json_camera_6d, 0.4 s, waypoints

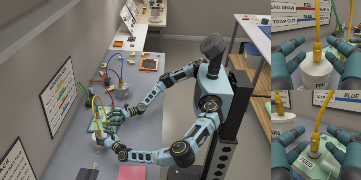R -161 190 1484, -89 27 -35, -45 -58 68, 38, tips 18 -27 131, 19 28 131, -19 27 131, -19 -28 131. L -196 239 1306, -68 -43 60, 74 -42 53, 38, tips 18 27 131, 19 -27 131, -19 -28 131, -19 27 131. Base. Camera 1986, 0 -82 -57
{"right": {"position": [-0.161, 0.190, 1.484], "rotation": [0.023, -0.765, -0.644, -0.446, -0.585, 0.678], "gripper": 0.038, "thumb": [0.018, -0.027, 0.131], "index": [0.019, 0.028, 0.131], "middle": [-0.019, 0.027, 0.131], "ring": [-0.019, -0.028, 0.131]}, "left": {"position": [-0.196, 0.239, 1.306], "rotation": [-0.022, -0.802, -0.597, 0.736, -0.417, 0.533], "gripper": 0.038, "thumb": [0.018, 0.027, 0.131], "index": [0.019, -0.027, 0.131], "middle": [-0.019, -0.028, 0.131], "ring": [-0.019, 0.027, 0.131]}, "base": [0.000, 0.000, 0.000]}

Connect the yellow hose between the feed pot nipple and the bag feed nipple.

{"right": {"position": [-0.091, 0.146, 1.499], "rotation": [0.044, -0.770, -0.637, -0.483, -0.574, 0.661], "gripper": 0.038, "thumb": [0.018, -0.027, 0.131], "index": [0.019, 0.027, 0.131], "middle": [-0.019, 0.027, 0.131], "ring": [-0.019, -0.028, 0.132]}, "left": {"position": [-0.142, 0.253, 1.243], "rotation": [-0.005, -0.794, -0.607, 0.722, -0.423, 0.548], "gripper": 0.038, "thumb": [0.018, 0.028, 0.131], "index": [0.019, -0.027, 0.131], "middle": [-0.019, -0.028, 0.130], "ring": [-0.019, 0.028, 0.131]}, "base": [0.000, 0.000, 0.000]}
